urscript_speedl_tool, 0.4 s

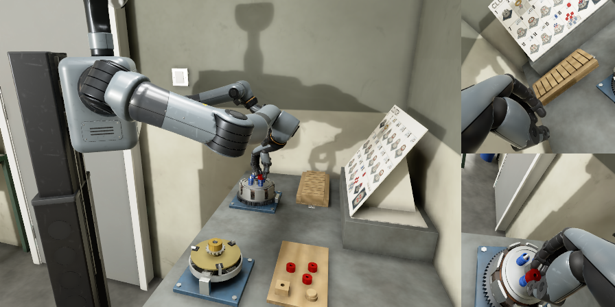R 107 401 1034, 1 100 0, -56 1 83, 17, tips 16 31 123, 25 65 125, 6 63 125, -13 40 65. L 138 319 1284, 0 100 1, -96 0 30, 13, tips 17 -32 124, 25 -62 124, 6 -61 124, -13 -40 66. Base. Camera 524, 0 30 95, 100 1 0

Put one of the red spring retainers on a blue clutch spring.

speedl(in_tool([0.001, 0.000, 0.007, 0.01, 0.00, 0.75]), a=5) # right
rq_move(255) # right
set_thumb([0.003, 0.031, -0.012]) # right
set_index([-0.001, -0.011, -0.004]) # right
set_middle([0.000, -0.012, -0.006]) # right
set_ring([0.000, 0.000, -0.010]) # right
speedl(in_tool([0.000, 0.000, 0.000, 0.00, 0.00, 0.00]), a=5) # left
rq_move(221) # left
set_thumb([0.000, 0.000, 0.000]) # left
set_index([0.000, 0.000, 0.000]) # left
set_middle([0.000, 0.000, 0.000]) # left
set_ring([0.000, 0.000, 0.000]) # left
set_base([0.000, 0.000, 0.000])
